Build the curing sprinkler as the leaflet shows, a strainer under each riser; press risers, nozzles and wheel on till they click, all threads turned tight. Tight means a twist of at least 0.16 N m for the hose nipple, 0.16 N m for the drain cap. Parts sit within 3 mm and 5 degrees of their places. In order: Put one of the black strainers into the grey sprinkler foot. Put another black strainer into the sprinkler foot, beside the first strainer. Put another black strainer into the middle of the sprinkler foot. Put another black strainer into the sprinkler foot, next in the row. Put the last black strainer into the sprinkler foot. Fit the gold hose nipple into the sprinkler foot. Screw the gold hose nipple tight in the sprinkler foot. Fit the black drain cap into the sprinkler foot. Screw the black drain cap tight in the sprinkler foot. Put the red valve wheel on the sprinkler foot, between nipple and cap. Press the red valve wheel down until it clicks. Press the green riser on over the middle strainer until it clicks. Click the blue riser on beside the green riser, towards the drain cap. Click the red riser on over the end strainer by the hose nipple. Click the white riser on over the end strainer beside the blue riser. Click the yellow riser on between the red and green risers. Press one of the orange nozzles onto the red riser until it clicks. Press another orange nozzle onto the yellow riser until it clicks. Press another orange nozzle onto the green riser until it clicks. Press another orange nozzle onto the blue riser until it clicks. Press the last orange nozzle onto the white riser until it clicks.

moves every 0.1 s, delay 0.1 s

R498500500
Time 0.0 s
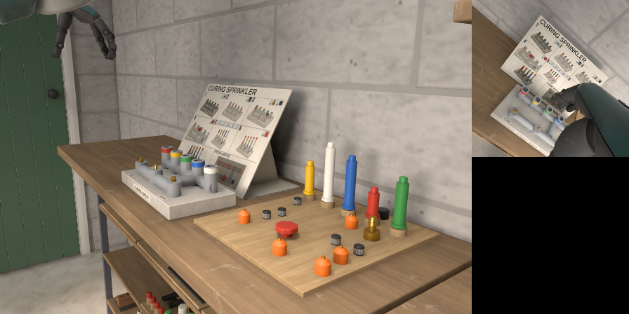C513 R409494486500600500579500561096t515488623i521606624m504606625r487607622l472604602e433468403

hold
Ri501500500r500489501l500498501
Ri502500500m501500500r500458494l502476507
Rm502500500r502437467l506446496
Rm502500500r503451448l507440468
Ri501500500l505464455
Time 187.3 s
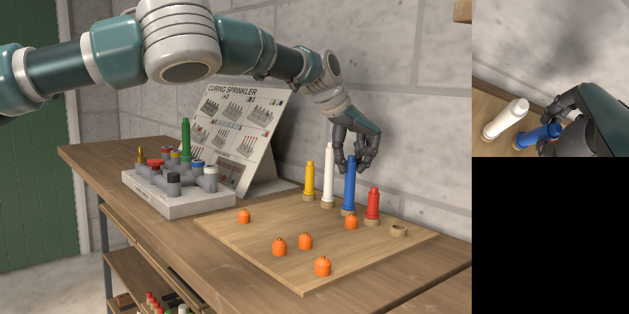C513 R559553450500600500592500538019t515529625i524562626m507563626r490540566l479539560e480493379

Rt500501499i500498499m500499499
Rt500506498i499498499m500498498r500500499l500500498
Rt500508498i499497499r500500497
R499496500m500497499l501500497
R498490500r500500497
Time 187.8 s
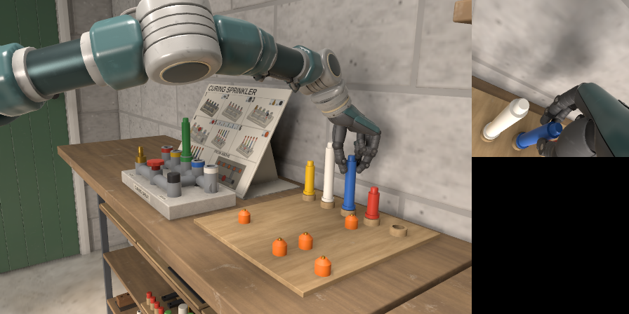C513 R559553450500600500592500538016t515530624i524561625m507562625r490540564l479539558e480493379

R495481499i499496499m499496499r500500497l501501497
R490472498r500500497
R478468497500499500500e496489486
R462470497501497501500r500501498l500500498e492483476
R450475499501496501500e489479473
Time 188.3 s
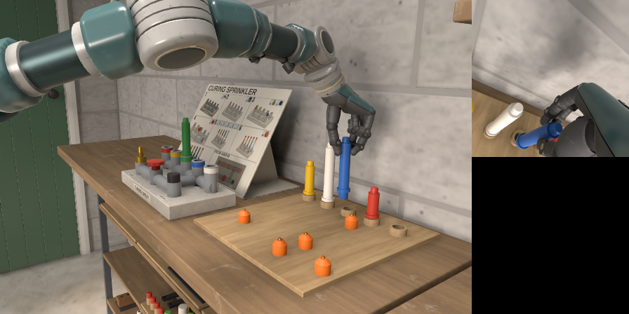C513 R553541449500600500592500539016t515530624i523561626m506562625r490540560l479540554e478488375

R444480501500496500500e487478476
R442483506500495500500r500501498l500501499e488482481
R442486510500495501500e490485486
R442487514500495501500e492488492
R443488517500494501500
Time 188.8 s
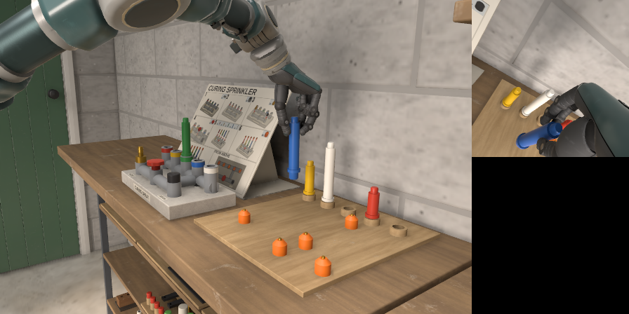C513 R526532451500600501589500546016t515530624i523561626m506562625r490542557l479541552e472477362

R444489521500494501500
R445490524500494501500
R446491528500494501500
R448492531500495501500
R451493534500495501500
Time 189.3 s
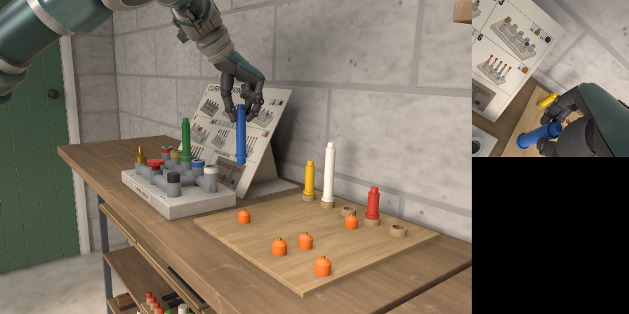C513 R498527462500600501583500555016t515530624i523561626m506562625r490542557l479541552e469471364

R453495537500495500500
R458497537500496500500
R464499536500497500500
R474502528
R485506517
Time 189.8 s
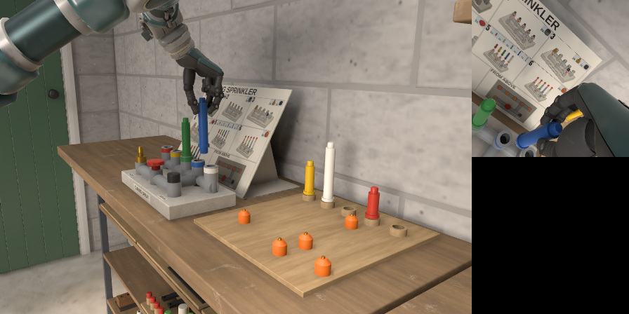C513 R477525480500600500580500561016t515530624i523561626m506562625r490542557l479541552e470470380

R493507506e505508509
Re504507503
hold
hold
hold
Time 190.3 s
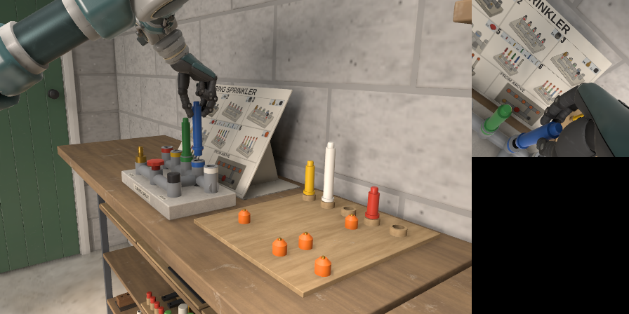C513 R475528483500600500580500561016t515530624i523561626m506562625r490542557l479541552e472472385

hold
hold
R500499499
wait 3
R499502500
R499504500499499501500
R498507500
R499508499
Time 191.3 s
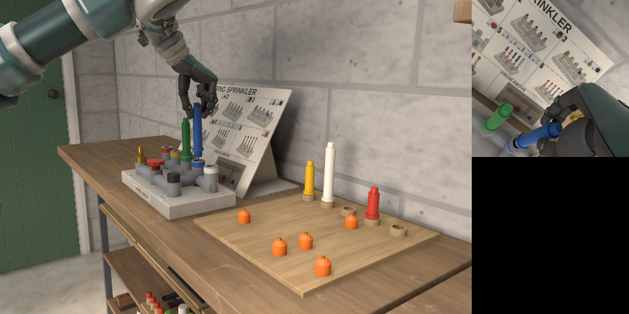C513 R475529483499600500579501561016t515530624i523561626m506562625r490542557l479541552e472472386

R499509499
R499509499
hold
R499502499
R499499499
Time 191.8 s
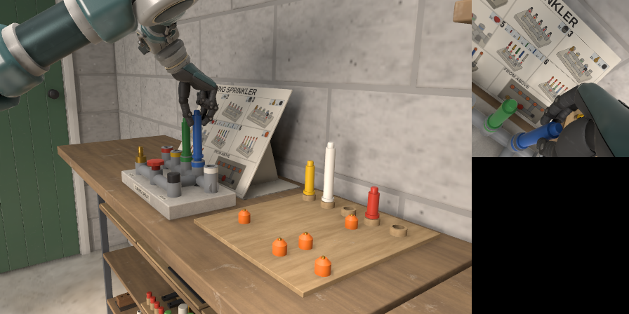C513 R475533483499600499579501561016t515530624i523561626m506562625r490542557l479541552e472473386

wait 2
Rt500513496i499493498m500494498r499501501
R499500499t501523492i498488496m500490496
R499501499t502527489i498486494m500488494r500501499
R499502499t503528489i498486494m500487494l500501499
R499504500t503527490i498486495
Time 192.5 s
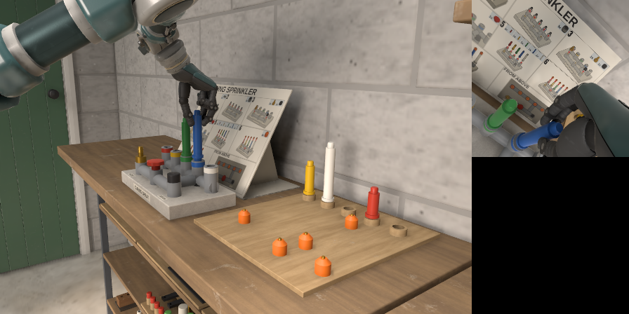C513 R475533483499600500579501561014t514532624i523560625m506561625r490542558l479541552e472473386

R499506500t503527489
R499507499t503526490r500501499
R499508499t503524491i497488496m499488495
R499510499t503521492i497489496m499489496
R499513499t503520493i498490496m499490496
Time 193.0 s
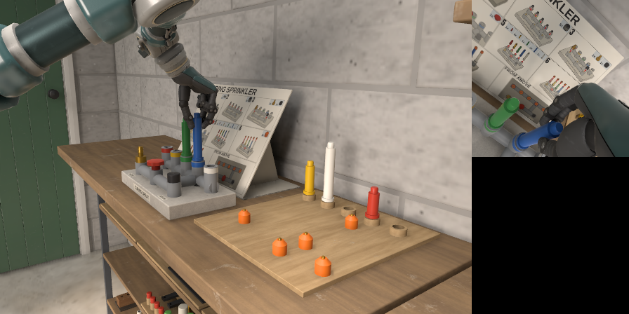C513 R475535484499600500579501561013t514532624i524559625m507561625r490543556l478542551e473474387

R499513499t503519494
Rt503521493m499490496
R498506500t503525491i497489496m499488495
R498501500t504527490i497488496m499487495
R498498500t504527489i497487495
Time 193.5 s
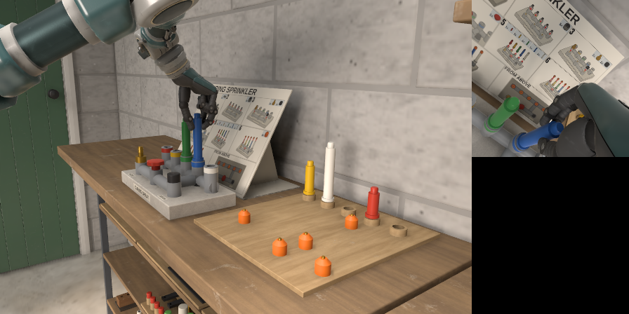C513 R475535483499600501579500561013t514531624i524559625m506561625r490544556l478542551e473474387

R499497499m499487494
Rt504527490
Rt504525491i498488496m499488495
Rt504524491i498489496m500489495
Rt504522492
Rt503521493i499490496m500490496
Rt501511497i499495498m500495498
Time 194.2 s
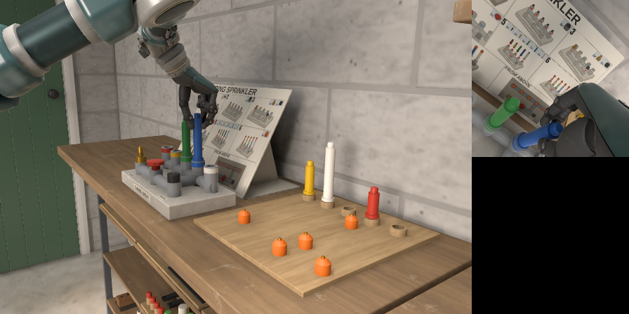C513 R475535484499600499579501561014t514531624i524559625m506561625r490544556l478542551e472474386

Rt499500500i499500500m499500500
R498499499t500499500i499501500m499501500
Rt500499500i500501500m500501500
R499496499t500499500i500502500m500502500
R499490499t500498500i500502500m500502500
R499481499t501494500i500509500m500507500r500498503l500498502
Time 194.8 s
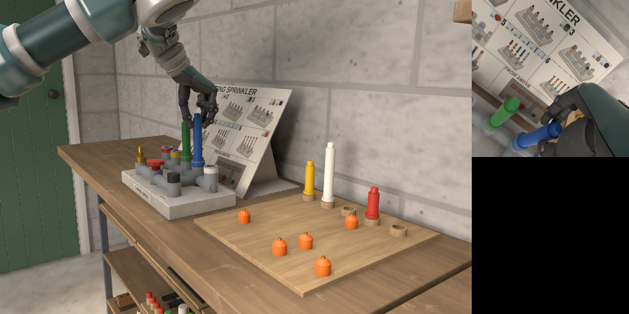C513 R475534484499600499579501561019t513528624i523562626m506564626r490544556l478542551e472474387

R499471499t501495500i500508500r500499504l501498503
R505469496500501500500t501497500i500505500m501504500r500498506l501498506
R515475491r500499504
R529486484500502500500t501500500r499500503l500500503
R541497478501502500500r500500502l500500502
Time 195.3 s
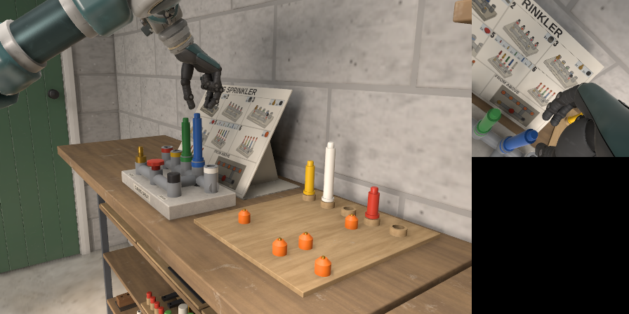C513 R479522482499600499580501561031t514524624i523570626m506570626r490541563l479539557e471471384

R547506474500503500500r500500502l500500502
R549510473500504500500
R548512474500504499500r500499501
R548514475500504499500r500499501
R548515475500505499500
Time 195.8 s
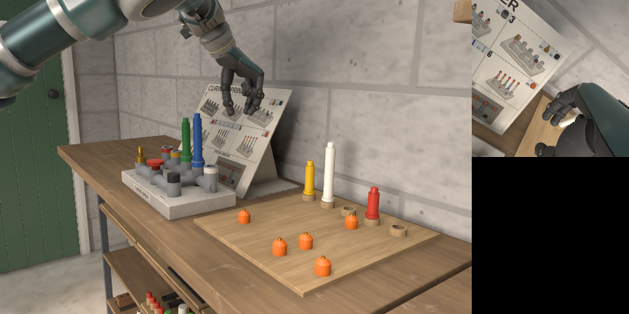C513 R503526469499600500583501556031t515524624i523570626m506570626r490541565l479539559e472473373

R547516475500505499500
R547517475500505499500
R547517475500505499500
R547518475500505499500
R546518475500505499500
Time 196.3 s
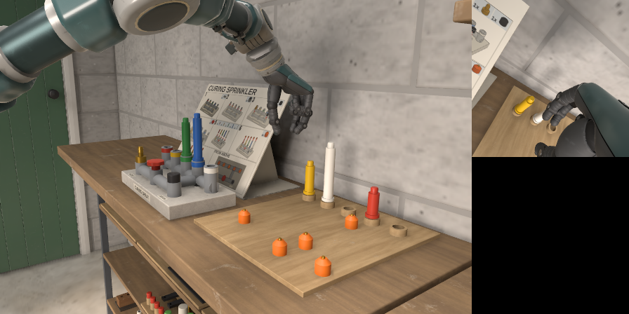C513 R526533459499600500587501549031t515524624i523570626m506570626r490540566l479539559e473478368

R546519475500505499500
R546519476500504499500
R545520476500504499500e511525509
R545521476500504499500
R542521478500503499500
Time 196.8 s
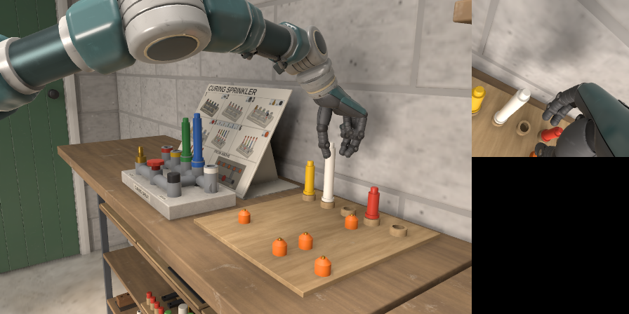C513 R552545445499600500591501542031t515524624i523570626m506570626r490540566l479539559e477486369

R537519481500502499500
R526516486499502499500
R516512491
R507508496
hold
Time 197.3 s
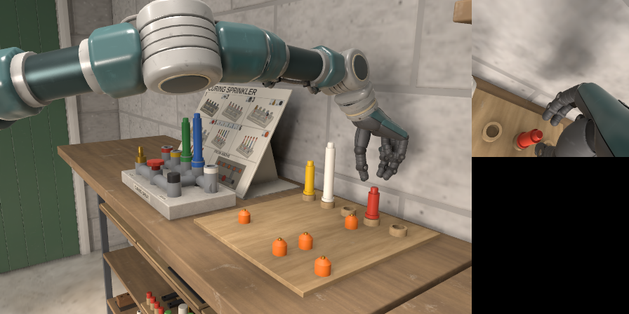C513 R568553438499600500592501539031t515524624i523570626m506570626r490540566l479539559e480496375

hold
hold
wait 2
R497500500
hold
hold
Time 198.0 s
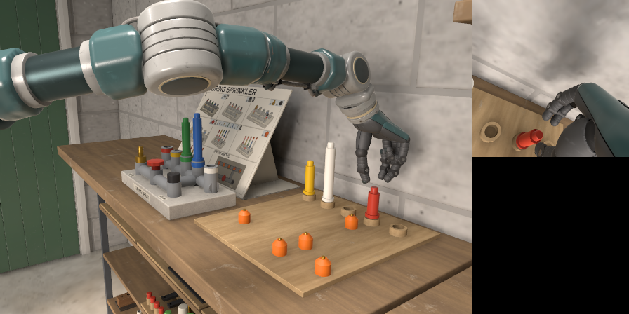C513 R568554438500600500592500539031t515524624i523570626m506570626r490540566l479539559e480497376

hold
R498504501
R498511500
R498520500501500500500
R497526500
R497523501
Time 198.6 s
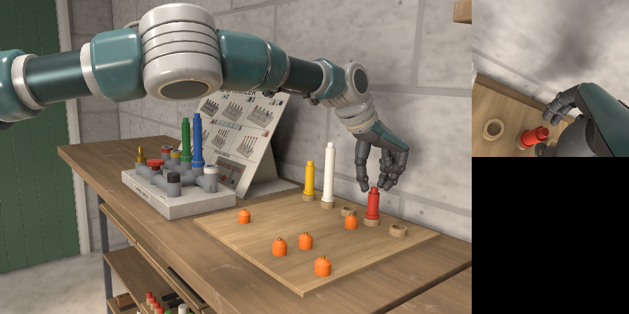C513 R568560438500600500592500539031t515524624i523570626m506570626r490540566l479539559e481498375

R497516501
R498508500500501500500
hold
hold
hold
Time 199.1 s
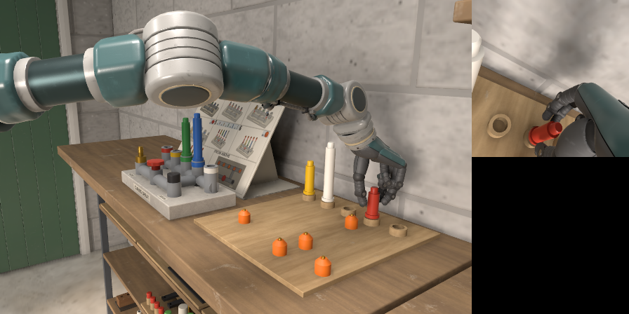C513 R568566438500600501592500538031t515524624i523570626m506570626r490540566l479539559e481500376

Rt500506500i500495500m500494500
Rt500511500
Rt500505500i500494500m500494500
Rt500504500i500494500m500494500
Rt500501499i500499499m500498499
Rt501507498i500499499m500498498r500500499l500500499
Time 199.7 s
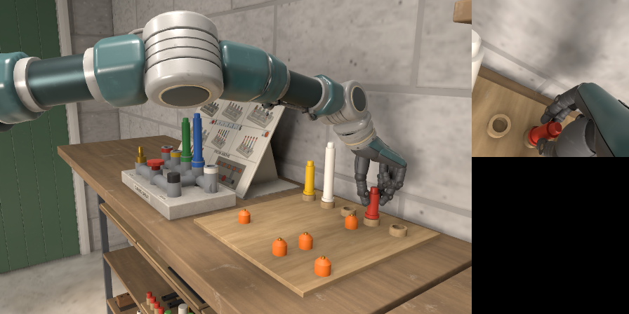C513 R568566438500600501592500538018t515530625i524563626m506563626r490540566l479539559e481500376

R498496500t501508497r500500497l501500497
R498491500t500507498i500498499
R497481500m500497499r500500497l501500497
R496470501500499500500t500505499i499497499r500500497
R491460505500498500500l500500498
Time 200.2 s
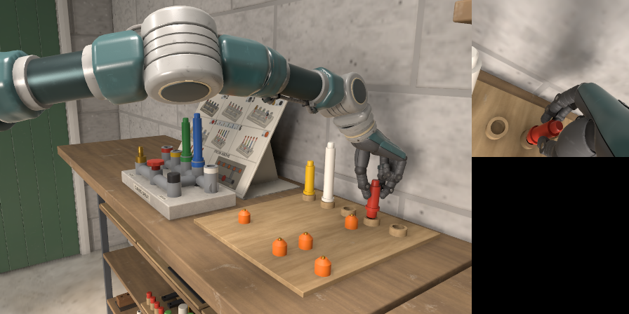C513 R567561438500600501592500538016t515532624i524563625m507564625r490540562l479539556e481499376

R483455511500498500500r500501498l500501498e497487497
R473457519500497500500
R465462525500496500500r500501498l500501499
R460469529500495500500l500501499
R458475531500495500500t500506499r499501498l500501499
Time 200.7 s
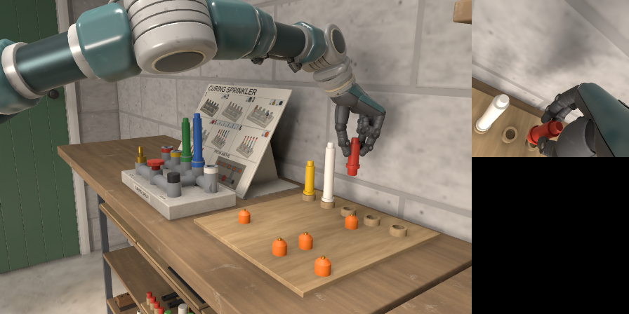C513 R556541446500600500590500543016t515532624i523563625m507563625r490541559l479540554e478489372

R456479532500495501500
R455483532500495501500e498492506
R455485533500494500500
R455487533501494500500
R454489533500493501500
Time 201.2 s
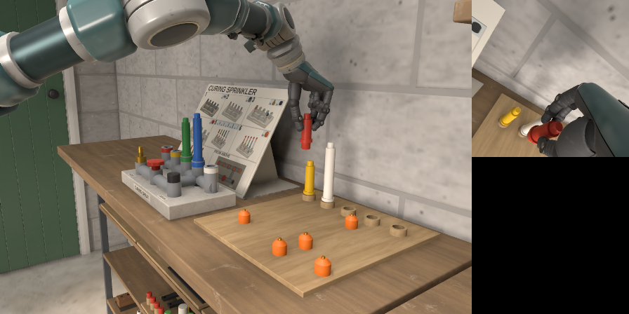C513 R534531462500600500586500551016t515532624i523563625m507563625r490542558l478541553e476482373

R453490533500493501500
R453492534500493500500
R453493534500494500500
R454494534500493500500e503505522
R454495534500493500500
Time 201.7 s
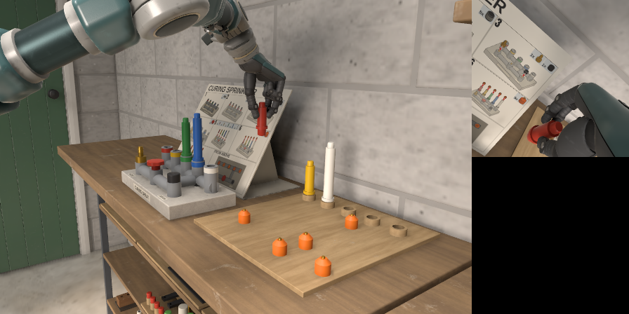C513 R511527479500600500579500561016t515532624i523563625m507563625r490542558l478541553e475478380

R453497534501493501500
R453498533501493501500
R453498533500494500500
R453499533500494500500
R453501533500494500500
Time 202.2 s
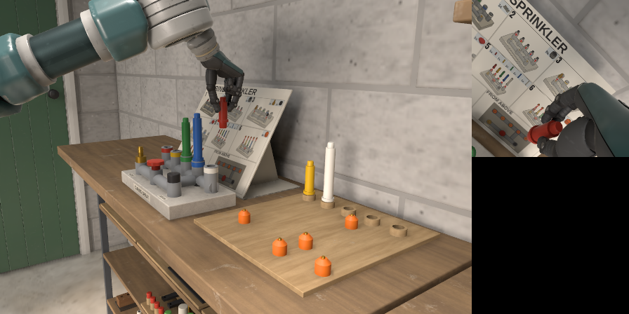C513 R490526494500600500572500569016t515532624i523563625m507563625r490542558l478541553e475481393

R454502533500494500500
R454503533501495500500
R455505532501495500500
R454507532501495500500
R455511531501495501500
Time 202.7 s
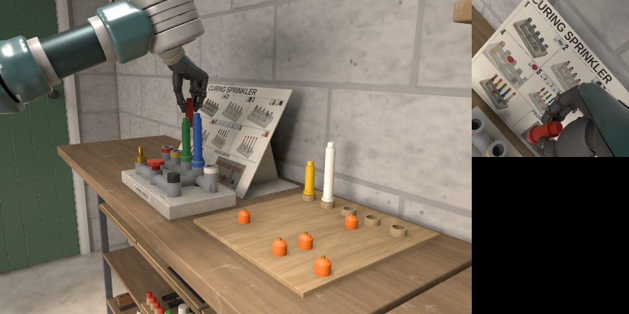C513 R465528513500600499565500576016t515532624i523563625m507563625r490542558l478541553e471482411

R459517528501496501500
R468523522501497501500
R480523514501498500500
R490518505
R496510500
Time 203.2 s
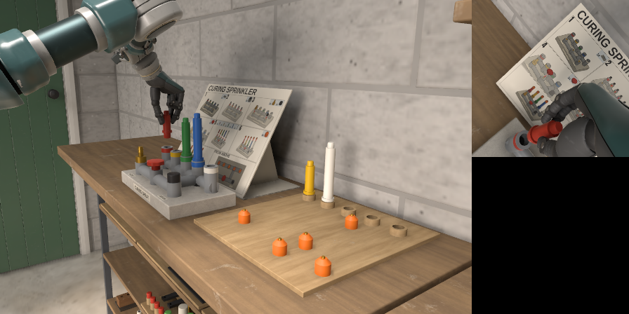C513 R449539524500600499561500579016t515532624i523563625m507563625r490542558l478541553e460476425

R499504498
hold
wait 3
R500498498
hold
hold
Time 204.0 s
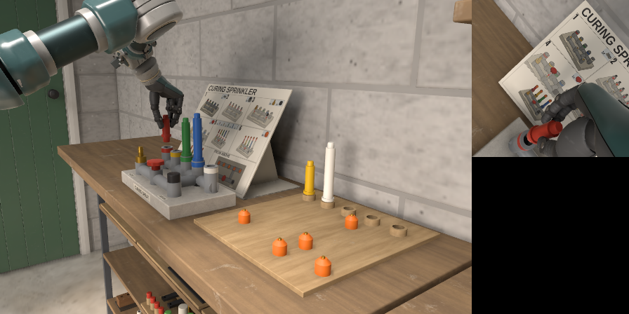C513 R448541524500600500561500579016t515532624i523563625m507563625r490542558l478541553e460476426

R500499498
hold
hold
R499502498499500500500
R499505497
R499508498499500499500
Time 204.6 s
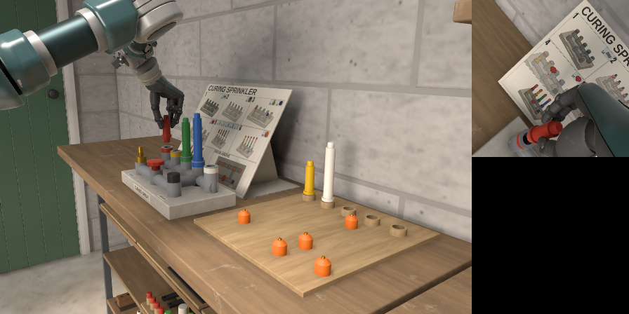C513 R449541524500600500561500579016t515532624i523563625m507563625r490542558l478541553e460476426

R499509498
R499510498t500507498i500498500m499496499l500500499
R499509498
R499506498
hold
